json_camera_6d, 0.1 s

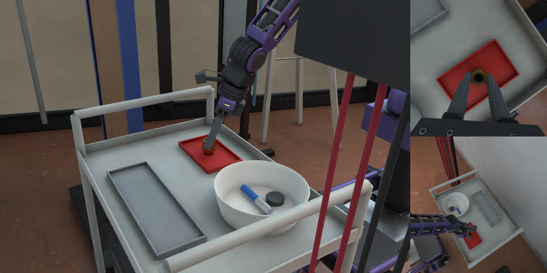R 12 11 938, -34 80 49, 18 -46 87, 29. Camera 1273, 1 -88 -47
{"arm": {"position": [0.012, 0.011, 0.938], "rotation": [-0.921, -0.389, -0.012, 0.181, -0.455, 0.872], "gripper": 0.029}}

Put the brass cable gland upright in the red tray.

{"arm": {"position": [0.012, 0.012, 0.939], "rotation": [-0.922, -0.386, -0.011, 0.181, -0.457, 0.871], "gripper": 0.050}}
